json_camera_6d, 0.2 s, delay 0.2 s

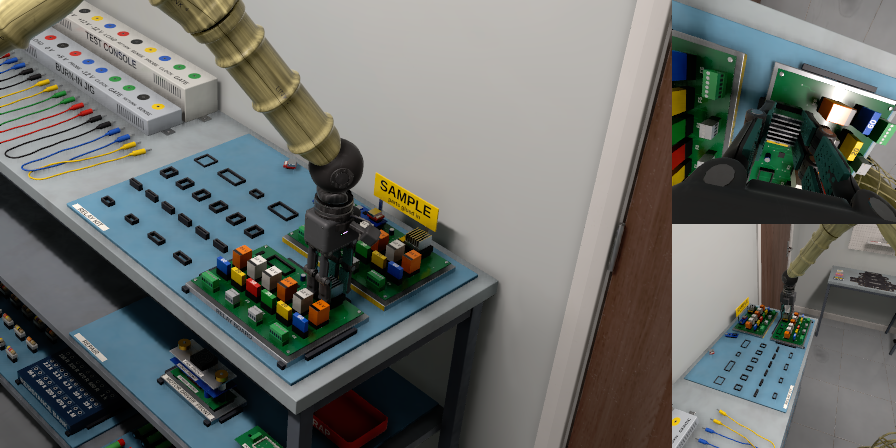R -12 100 1787, -5 83 55, -73 34 -59, 32. Base. Camera 1147, 6 -83 -56
{"arm": {"position": [-0.012, 0.100, 1.787], "rotation": [0.685, 0.430, -0.588, -0.726, 0.345, -0.595], "gripper": 0.032}, "base": [0.000, 0.000, 0.000]}

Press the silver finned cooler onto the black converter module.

{"arm": {"position": [-0.012, 0.098, 1.786], "rotation": [0.688, 0.436, -0.580, -0.723, 0.343, -0.600], "gripper": 0.047}, "base": [0.000, 0.000, -0.001]}
